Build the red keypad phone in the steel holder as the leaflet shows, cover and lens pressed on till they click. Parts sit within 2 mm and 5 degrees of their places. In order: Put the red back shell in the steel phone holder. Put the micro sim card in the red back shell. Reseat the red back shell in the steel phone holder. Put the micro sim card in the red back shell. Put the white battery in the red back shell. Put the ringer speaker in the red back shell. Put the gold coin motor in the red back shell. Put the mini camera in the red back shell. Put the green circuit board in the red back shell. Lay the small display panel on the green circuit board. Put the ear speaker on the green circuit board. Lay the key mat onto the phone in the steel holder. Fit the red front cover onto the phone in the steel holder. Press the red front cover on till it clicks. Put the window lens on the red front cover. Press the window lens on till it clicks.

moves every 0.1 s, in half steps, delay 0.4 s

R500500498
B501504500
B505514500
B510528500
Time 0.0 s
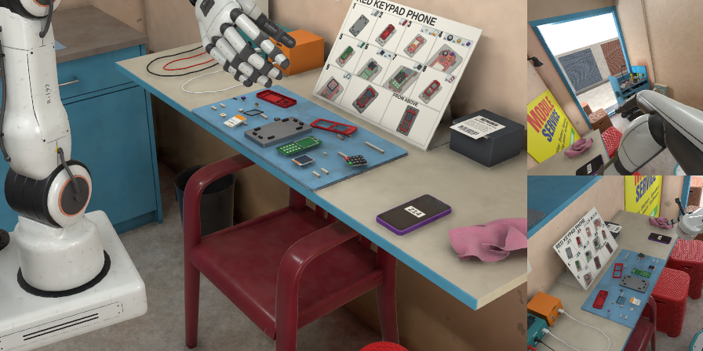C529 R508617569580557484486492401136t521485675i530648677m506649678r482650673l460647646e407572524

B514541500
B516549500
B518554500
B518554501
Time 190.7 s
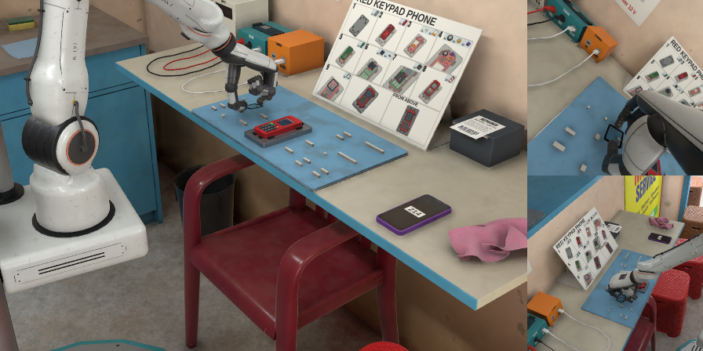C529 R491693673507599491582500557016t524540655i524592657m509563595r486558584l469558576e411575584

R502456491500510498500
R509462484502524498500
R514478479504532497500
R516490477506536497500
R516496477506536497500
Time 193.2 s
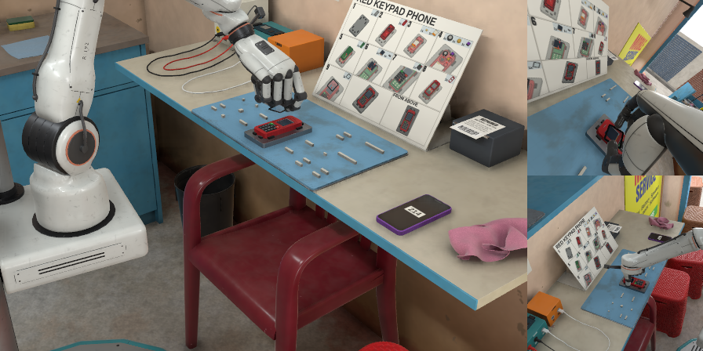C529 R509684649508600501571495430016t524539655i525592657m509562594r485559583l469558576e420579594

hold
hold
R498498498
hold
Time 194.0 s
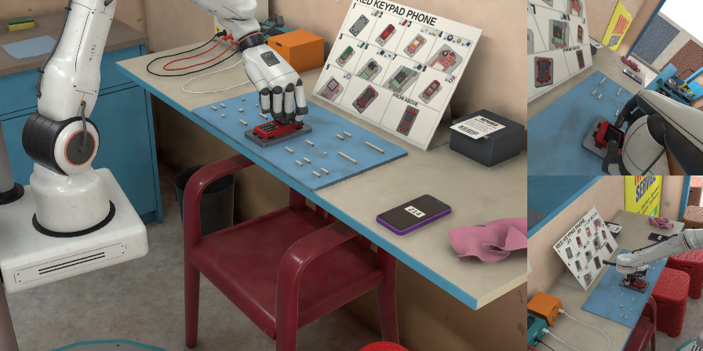C529 R511690646508600501558497419016t524539655i525592657m509562594r485559583l469558576e424582598

hold
hold
hold
Rt500501500i500498499
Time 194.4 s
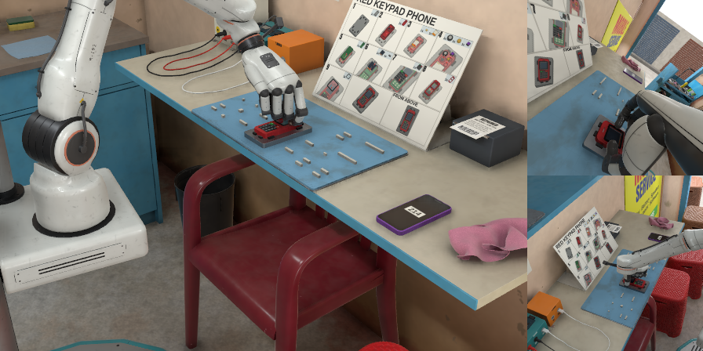C529 R511691646509600502558496419016t524539655i525592657m509562594r485559583l469558576e424582598

Rt501500500i500499500
Rt500499500i500501500
Rt500498500i500502500
Rt499497500i500503500
Rt499497500i499503500
Rt500497500i500502500
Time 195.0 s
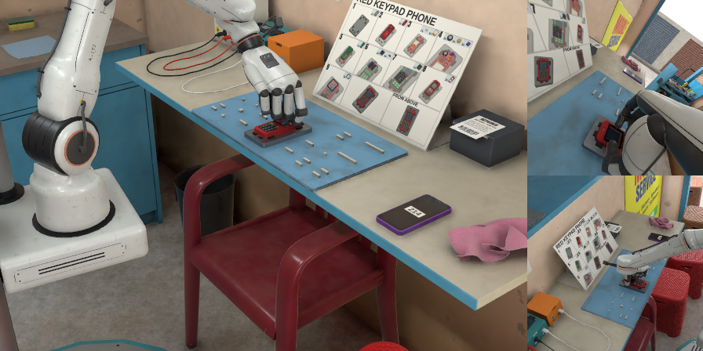C529 R511691646509600502558496419017t525539655i524592657m509562594r485559583l469558576e424582597

Rt500498500i500502500m500500501r500500501l500500501
Rt500501500m500499506r500498504l501498503
Rm500500508r500498507l501498504
R500494498m500500508r500499507l501498504
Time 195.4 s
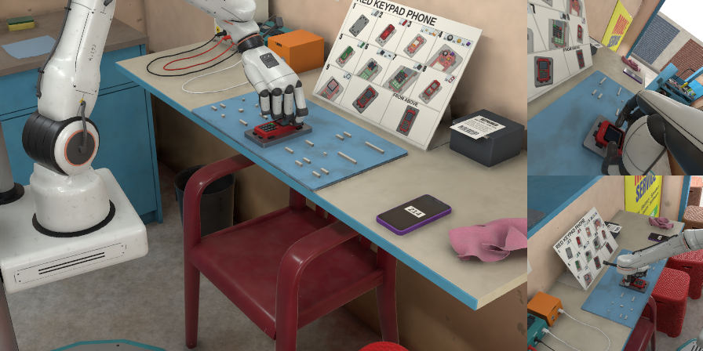C529 R511691646509600502558496419021t524536655i524595657m509562594r485559583l469558576e424582597

R500488498r500500505l501499503
R497480496499500506500t500506500i500494500m500500503r500500504l500500504
R495476495495502515500t500511500i501489500
R497480494495502515500t500502499i500498499r500500501
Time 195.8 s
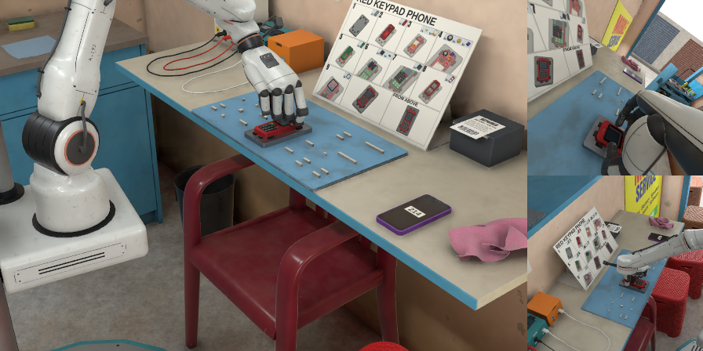C529 R511691646509600502558496419021t524536655i524597657m509562601r486557589l470556580e424582597

R499492496498500509500t500497500i500499500l501500501
Rt500499500i500496500
Rt500503500i500495500
Rt500505500i500496500
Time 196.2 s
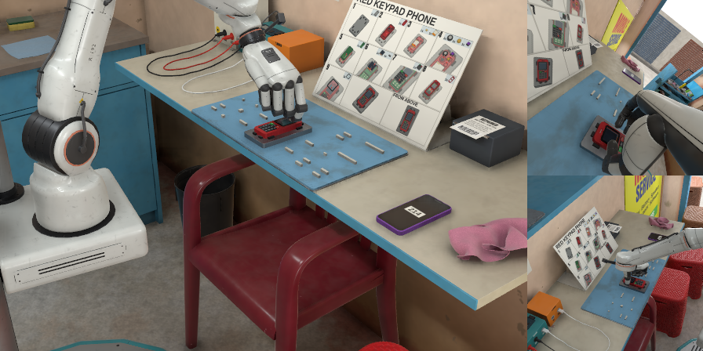C529 R510687646502600500558499418010t524544655i525589657m509562605r486557594l469555584e425582598

Rt500505500i500498500
hold
Rt500499500
R499504496t501501499i501497499m500500498r500500497l500501498
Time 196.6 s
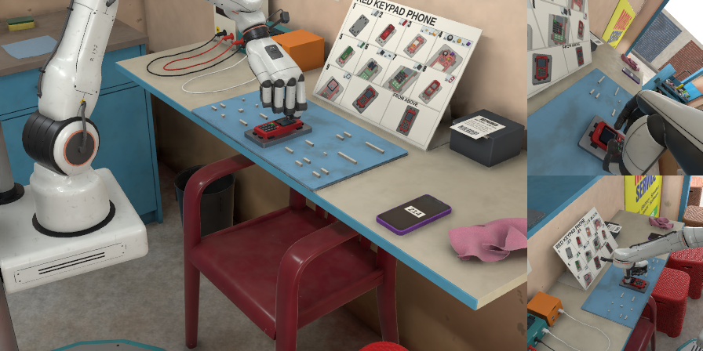C529 R510686646499600499558499418010t524543654i525587657m509562605r486557594l470555585e425582598

R499514496500502500500t500499500i500499500m499500500r500499500l501500500
R500520498t500502499i500498499m499500499r500500499l500500499
R500516498t500501500i500501500m500500502r500500501l500500501
R497510496i500501500
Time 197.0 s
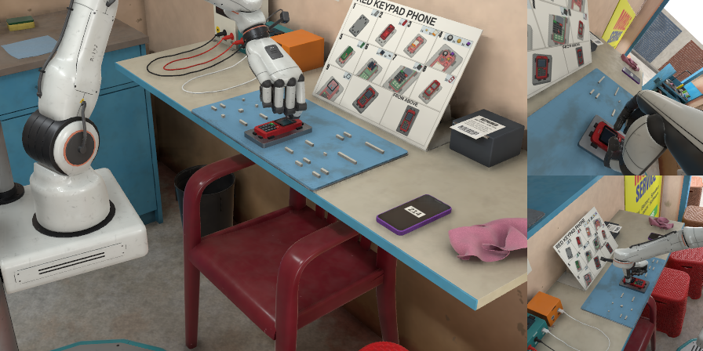C529 R510686646500600499558499418006t524546655i525585657m509562605r486557594l470555585e426582598

R497508496t500501501r500500501
R498510498
R498516498i499501501
R500520498i499501502
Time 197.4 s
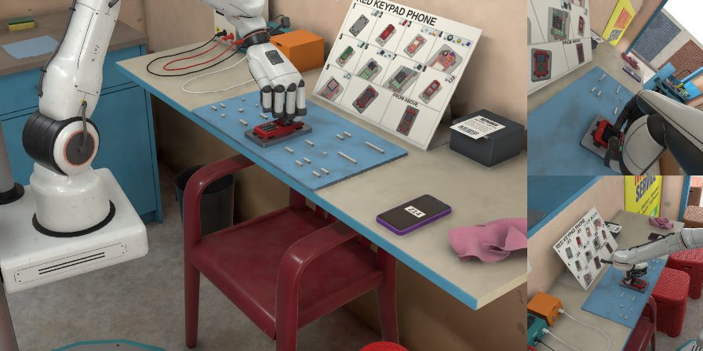C529 R510690646499600499557499418004t524547654i526584656m509562605r486557593l469556584e427583599

R499524496
R499524496t501501500i500501501m500500499
R497526496t501503500i500499501m500500496r500501496l501500497
Rm500499495r500500496l501501496
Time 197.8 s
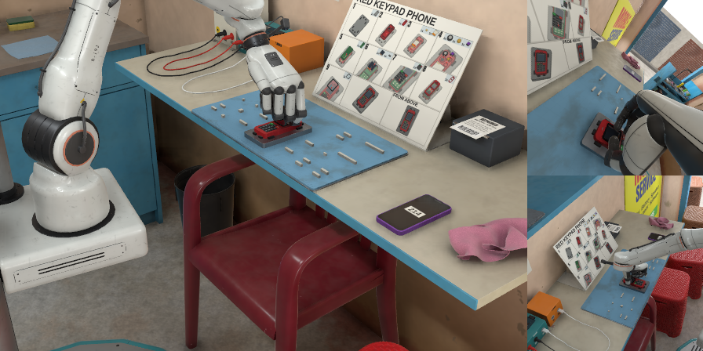C529 R510691646500600499557499418004t524548654i525584655m509562606r486557594l469556584e427583599

Rm500500495r500500496
R499522496m500500495r500500496l501501496
R497514496498500502500
R498506498m500500496r500501496l500501497
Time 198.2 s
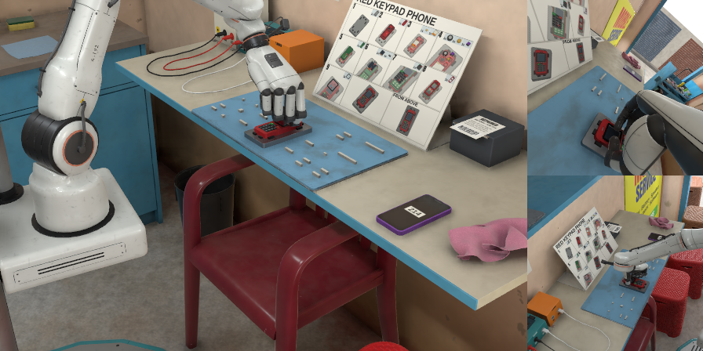C529 R510691646501600500557499418004t524548653i526585654m509562603r486557591l470556583e427583599

R498498498m500501497l500501498
R498490498r499502498
R498482498
R500476498t500498501i500502501m500497507r500497506l501496505
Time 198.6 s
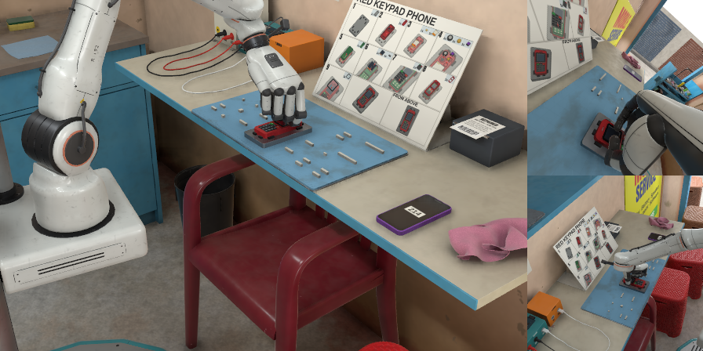C529 R511691645501600500557499418001t524550653i526583654m509562597r486557587l470557578e427583599

R499478496500498500500
R497484496t500498501m500498506l501497505
Rm500500503r500500503l500500502
Rm500501502r500501502l500501502
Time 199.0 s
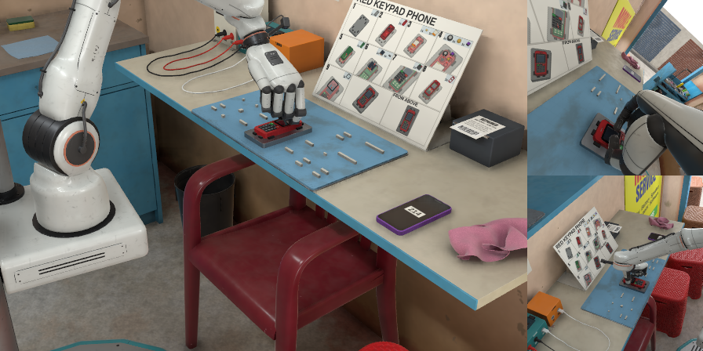C529 R510689646500600499557499418001t525551654i526583656m509562595r486559585l469558577e426583598

Rm499501502r500501502
Rm499502502r500501502l500501502
R493494493504500497500t500494500i499505500
R478486484506500491500t499489500i498511500
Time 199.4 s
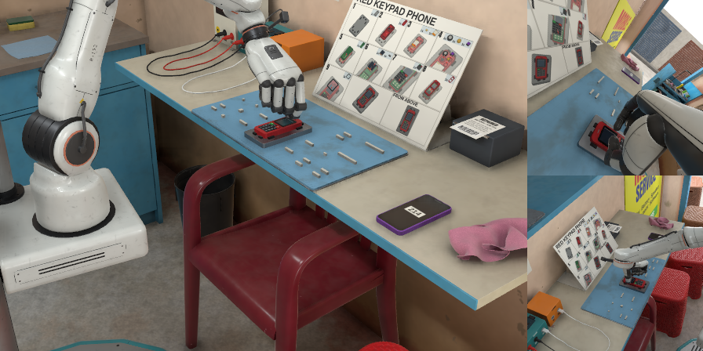C529 R510686645500600499558499418002t525548655i526585657m509559603r486556592l470554583e425582598

R459476469511500484500t499484502i498515500m500501501l501500500
R443466456516500477500t495484510i497516510
R431458448519500474500t496490509
R426456447518500476500t496495506
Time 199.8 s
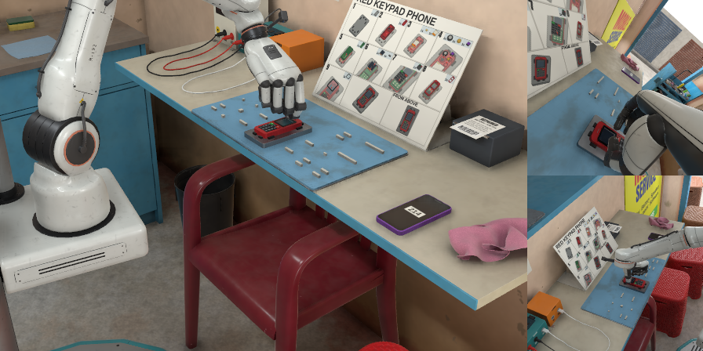C529 R508685644503600501558499418012t524543655i525591657m509561605r486557594l469555585e422580595

R424456446515502481500i499501502
R426456447509502484500t499500501
R429458449506500489500t500500501
R436462453505500495500t502499501
